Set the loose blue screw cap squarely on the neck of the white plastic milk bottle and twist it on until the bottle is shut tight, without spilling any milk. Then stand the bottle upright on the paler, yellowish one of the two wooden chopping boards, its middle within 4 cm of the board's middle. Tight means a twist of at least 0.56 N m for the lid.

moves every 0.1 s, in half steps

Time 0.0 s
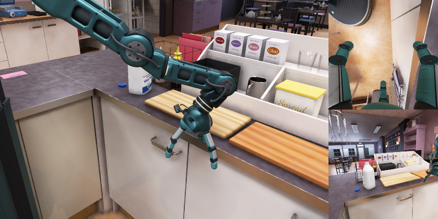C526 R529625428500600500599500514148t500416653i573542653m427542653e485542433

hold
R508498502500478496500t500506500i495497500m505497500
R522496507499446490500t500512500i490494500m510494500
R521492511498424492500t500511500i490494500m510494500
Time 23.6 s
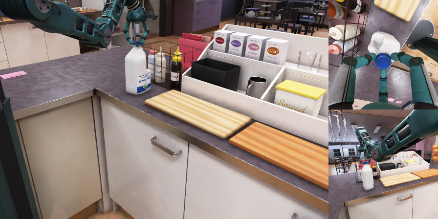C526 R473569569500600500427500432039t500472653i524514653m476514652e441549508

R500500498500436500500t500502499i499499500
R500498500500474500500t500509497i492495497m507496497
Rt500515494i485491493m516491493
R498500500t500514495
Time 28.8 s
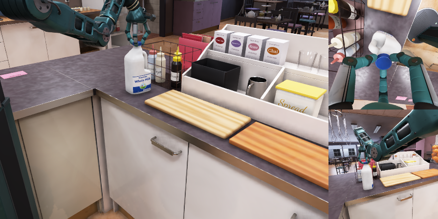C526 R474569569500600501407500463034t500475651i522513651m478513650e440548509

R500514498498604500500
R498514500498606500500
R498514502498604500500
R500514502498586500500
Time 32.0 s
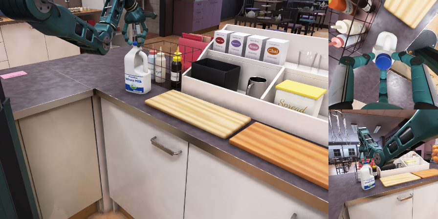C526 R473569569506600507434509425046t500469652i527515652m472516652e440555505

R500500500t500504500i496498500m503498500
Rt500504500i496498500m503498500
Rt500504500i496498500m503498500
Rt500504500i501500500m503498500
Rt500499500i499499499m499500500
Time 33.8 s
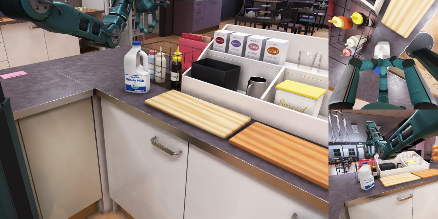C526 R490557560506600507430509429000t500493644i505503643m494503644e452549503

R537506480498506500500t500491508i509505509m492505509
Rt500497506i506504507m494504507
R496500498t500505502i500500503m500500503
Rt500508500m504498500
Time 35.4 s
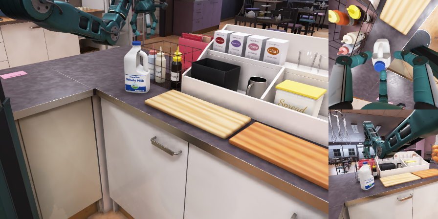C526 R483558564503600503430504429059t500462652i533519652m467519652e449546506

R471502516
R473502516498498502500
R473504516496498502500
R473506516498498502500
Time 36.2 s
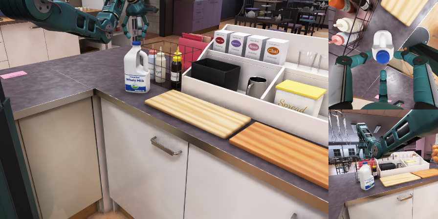C526 R473563570500600499432500427059t500462652i533519652m467519652e443546509

R496524502
R498522500
R500518500
R500518500
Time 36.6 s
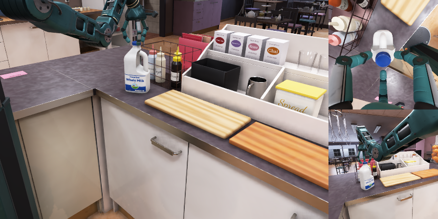C526 R473567570500600500432500427059t500462652i533519652m467519652e442549508

R500514498
hold
hold
hold
R504500500t500506500i495497500m505497500
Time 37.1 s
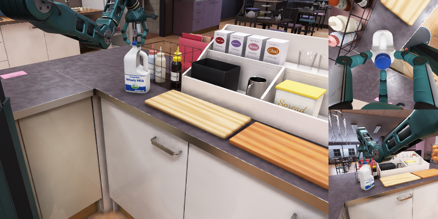C526 R473569570500600500432500427059t500462652i533519652m467519652e442550507

Rt500512500i490494500m510495500
R504500500t500512500i490494500m510494500
Rt500504499i496497499m504498499
Rt500513494i483490492m518490492
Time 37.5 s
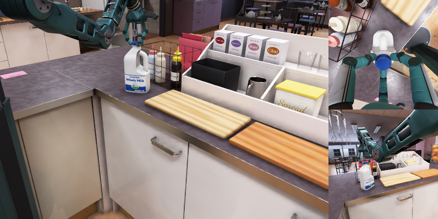C526 R473569570500600500432500427039t500473652i524514652m475515652e442550507

Rt500518492i477487488m524486488
Rt500523489i471484483m530482482
Rt500527486i467481477m536479476
R500504498t500526486m535480476
R500508498502504500500t500525487i469482479m534480477
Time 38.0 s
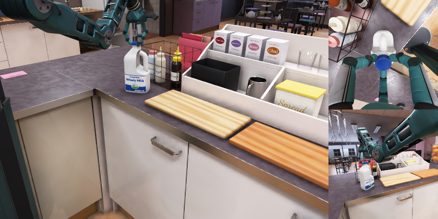C526 R473570570500600500432500427034t500476651i521512650m476514651e442550507

R500508500500528500500t500524488i470483480m533481479
R500508500498554500500t500523488
R500508500498570500500
R500508500500570500500t500518492i477487487m526485486
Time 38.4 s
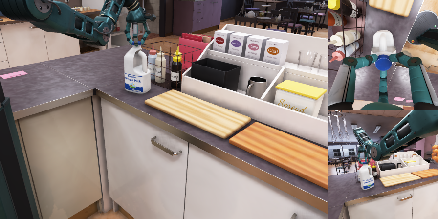C526 R473570570500600501410500457034t500476651i521512650m476514651e440548509

R500502500500546500500t500506498i492495497m510495497
R500498500t500499500i500500501m500500501
Rt500499500i501500500m499501500
Rt500498500i501501500
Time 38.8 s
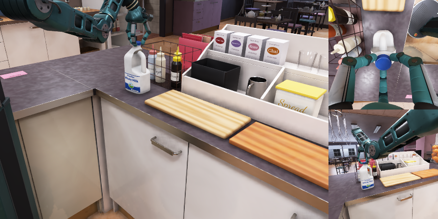C526 R473569570500600500405500470038t500474651i523513651m474515652e439545510

Ri501501499m499501499
Rt500494500i505503500m496503500
Rt500491501i510506501m492505500
Rt500491501i509505501
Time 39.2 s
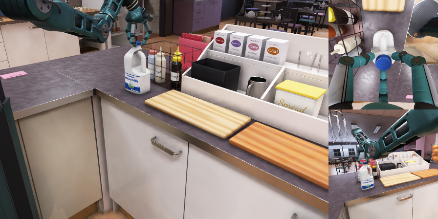C526 R473569570500600500405500470052t500467652i529517652m469518652e439545510

Rt500494501m496502500
hold
Rt500498500
Rt500499500
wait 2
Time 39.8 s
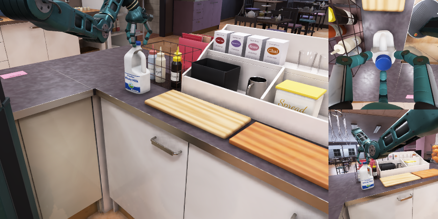C526 R473569570500600500405500470060t500462652i533519652m466519652e439545510

R498498500500480496500
R494498502502460492500t500502500i499499500m502499500
R494500500507450490500t500504500i497498500m503498500
R498500498507452490500t500504500
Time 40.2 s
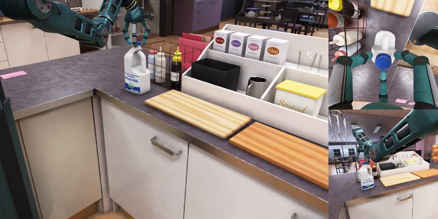C526 R472569570504600503414505449057t500464652i532519652m468519652e438550508

R500500498504470492500t500504500i497498500m503498500
Rt500504501i497498501m503498501
R500500500500498500500t500504501i497498501m503498501
Rt500505500i496498500m504498500
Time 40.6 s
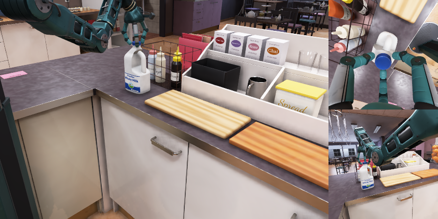C526 R473569570507600506422509438048t500469653i529516653m471517653e438554506

Rt500506500i495497500m505497500
Rt500506500i495497500m505497500
Rt500503500m504497500
Rt500500499i499500500m505497500
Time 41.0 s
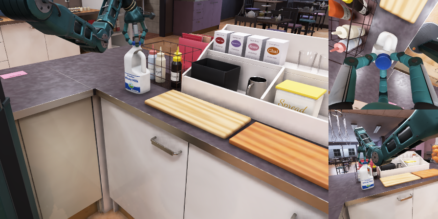C526 R473569570507600505422509438039t500473653i524514653m476514653e438554507

Rt500509496i491495496m509495496
Rt500523490i474485486m525485486
Rt500529486i468481480m531482480
Ri469482481m530483481
hold
Ri469482480m531482480
Rt500528485i468481479m531482479
Rm532481478
R500494500t500529485i467480478m533481478
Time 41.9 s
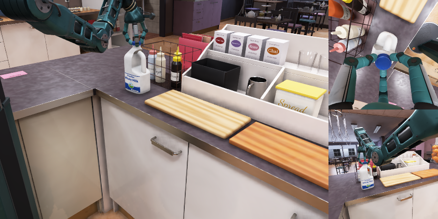C526 R473569570507600505422509438034t500475652i522513652m478513652e438554506

R500490500t500530484i466480477m533480477
R500484500t500531482i464479474m535479474
R500476498t500534480i461477470m538477470
R500468498502500500500t500535479i460476469m539477469
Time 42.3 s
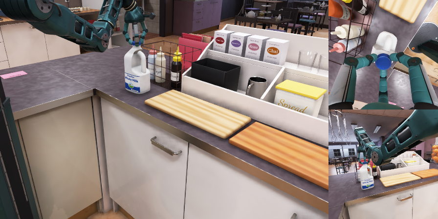C526 R473569570506600504422508438034t500475652i522513652m478513652e439553507

R498460498
R498462496
R496458494
hold
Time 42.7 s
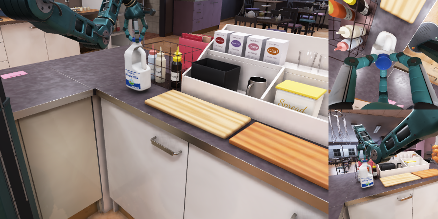C526 R473564571506600505422508438034t500476652i522513652m478513652e439550508

hold
hold
hold
hold
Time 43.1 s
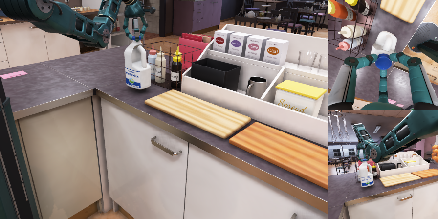C526 R473563571506600505422508438034t500476652i522513652m478513652e439549508

hold
R496484494
R494482492
R494482492
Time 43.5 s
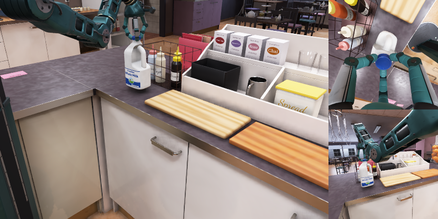C526 R473563570506600505422508438034t500476652i522513652m478513652e439549508

hold
hold
hold
hold
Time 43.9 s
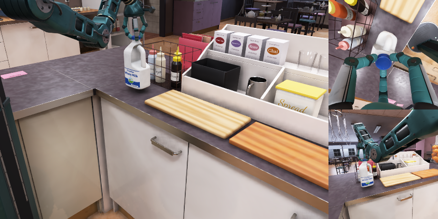C526 R472563570506600505422508438034t500476652i522513652m478513652e439550508

R498486494
hold
hold
hold
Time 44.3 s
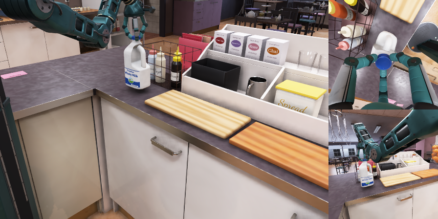C526 R473563570506600505422508438034t500476652i522513652m478513652e439550508

hold
hold
R502476492
R509466488
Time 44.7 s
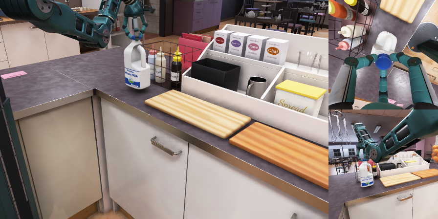C526 R473562570506600505422508438034t500476652i522513652m478513652e439549508

R519458483
R529462476
R546470469
R556482461500502500500
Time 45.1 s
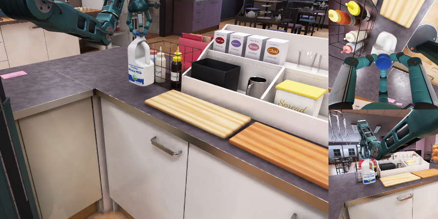C526 R479557566506600505422508438034t500476652i522513652m478513652e444547508

R563488457
R563488457502502498500
R563486457502502498500
R563486457
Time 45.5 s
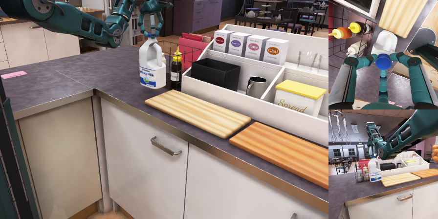C526 R493558558507600505421508439034t500476652i522513652m478513652e453548503

R563486457500504500500
R563488457
R563488457
R563488457502502498500
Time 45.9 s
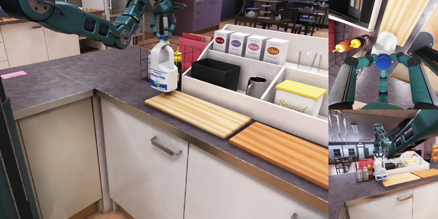C526 R507558550506600505420508440034t500476652i522513652m478513652e461547498

R564486464502506498500
R566486472500510498500
R563486492
R560486509
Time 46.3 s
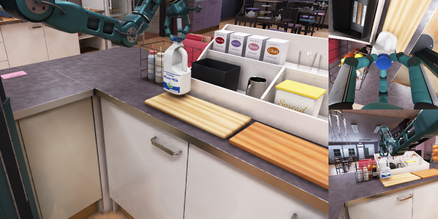C526 R522558545507600504417508444034t500476652i522513652m478513652e468543495

R551492515
R537500514504502498500
R518508507
R504508502502502498500
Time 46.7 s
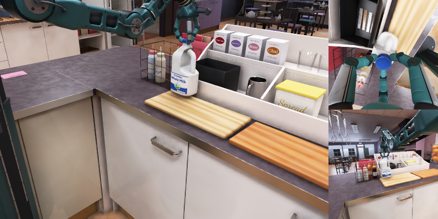C526 R531561548506600504417508445034t500476652i522513652m477513652e472537494

R498500498
hold
hold
hold
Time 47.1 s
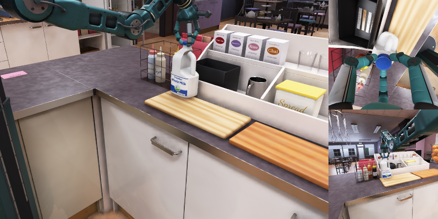C526 R531563548506600504416508446034t500476652i522513652m477513652e472538494

R500506496
R504524494502508498500
R502526494500546500500
R502526494498582500500
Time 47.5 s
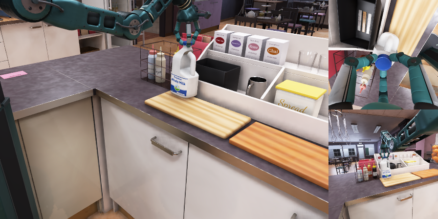C526 R531564548508600505411509456034t500476652i522513651m477513652e471537495

R506524498498578500500
R510524501498556500500
R510524497498542502500
R506522494500540502500t500530481
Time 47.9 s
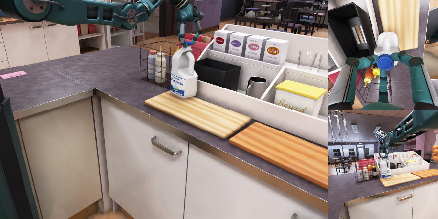C526 R531564549509600501400509496033t500480651i525515652m478513651e469530499

R506522496500540500500
R508524498498542500500
R508524500500536500500t500528483i456475469m540478470
R508522498500522500500i456475469m540479470
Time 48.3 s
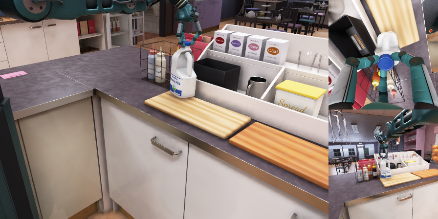C526 R530564548509600499402509519033t500481650i526515652m478512651e468517502

R506520496i456475469m540479470
R498512494500504500500i456476468m540480470
R490504491i456476468m540480470
R483496489500500498500i456476468m540481470
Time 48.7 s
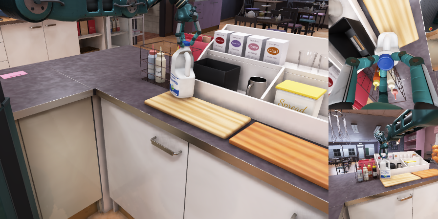C526 R529564547508600499403508521033t500480650i526515652m479512651e468522501

R481490487500498498500i456476468m540481470
Ri455476468m540481470
R492490492i455476468m541482470
Ri455476467m541482470
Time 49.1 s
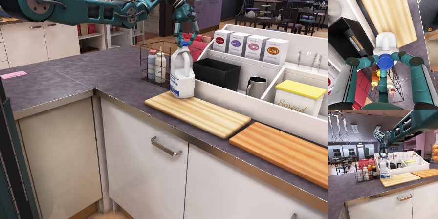C526 R527564546508600499402508520033t500480650i526515652m479512651e467529501

Rt501528483i455476467m541482470
Rt501528483i455476467m541483470
R498486496t501528483i455476466m541483470
R496470492i455476466m541483470
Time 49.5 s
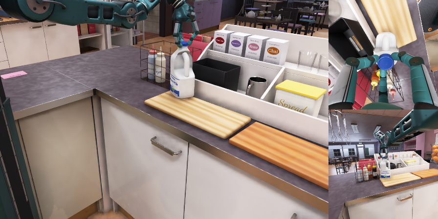C526 R527564546508600498402508520033t500480650i526515652m479512651e467530501

R499458484i455476466m541483470
R506454464t500529482i456475468
R509464444
R514474431
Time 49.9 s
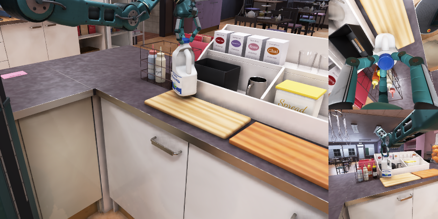C526 R529559540508600499402508520033t500481650i526515653m479512651e468532499

R520482423
R521484421i455474466
R520486423
R518484425
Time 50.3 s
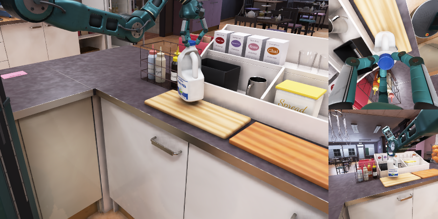C526 R534558524508600498402508520033t500481650i527515653m479512651e473541491

R518486427
R516486431
R514492437
R509504454
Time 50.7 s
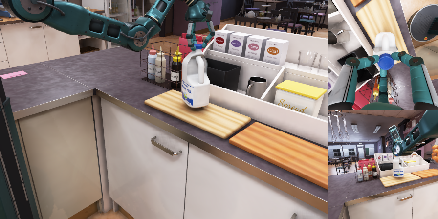C526 R538559510508600498402508520033t500481650i527515653m479512651e477546484

R503514474
R499514488
R496506498
R494498500
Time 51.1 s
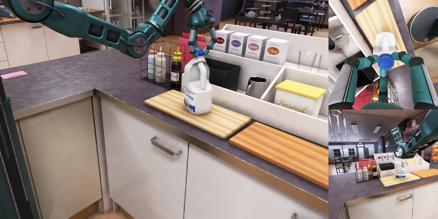C526 R540564507508600498402508520033t500481650i526515653m479512651e477550481

R494504498t500520489i468481482m528484483
R496502498500500500500t500505498i492495497m507496497
Rt500499500i501500500m499500500
Rt500499500
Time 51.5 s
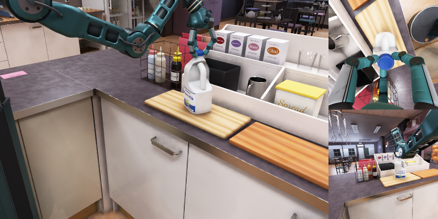C526 R539563507509600499402509520036t500479651i528516653m478513652e477550481

Rt500498500i501501500m499501500
R496502498t500498500i501501500m499501500
Rt500491500i505503500m494503500
Rt500483500i509505499m487507500
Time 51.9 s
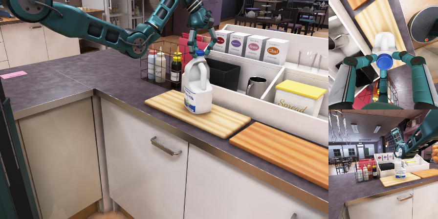C526 R539564507509600498402509520043t500474651i530517653m475514652e476550481

Rt500475500i513507499m484509500
Rt500475499i511507499m486508500
Rt500488500i506504500
R500494500t500500501i502501500
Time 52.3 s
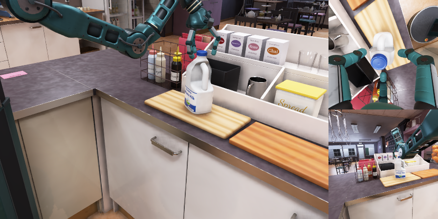C526 R539564507508600498402509520083t500446651i542524652m459523652e476551481

R500480500
R500462500t500504501
R496442498
R490432493t500501500
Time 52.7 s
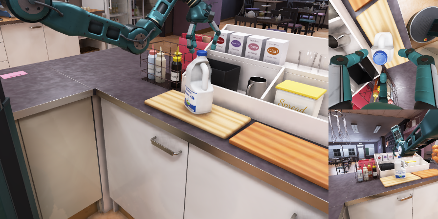C526 R538557507508600498402509520081t500451653i542524652m458524652e478546482

R481432489
R473442484
R473456484
R479470487
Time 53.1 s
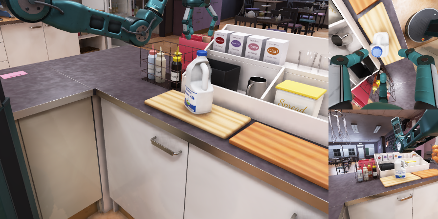C526 R534544504509600499402509520080t500452652i542524652m458524652e479541484

R490484493
R498496498
hold
hold
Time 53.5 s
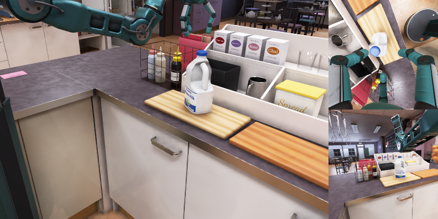C526 R532543503509600498402509520080t500452652i542524652m458524652e480540484

hold
hold
R502500502
R502502504
